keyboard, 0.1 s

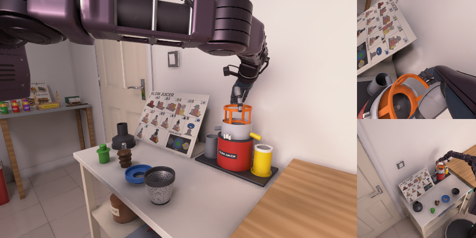R 215 127 682, -3 100 2, 6 -2 100, 81, tips 13 -15 101, 18 94 101, 3 95 102, -10 93 101, -24 88 85. Base. Camera 367, 0 24 97, 100 2 0

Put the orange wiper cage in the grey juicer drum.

> f3
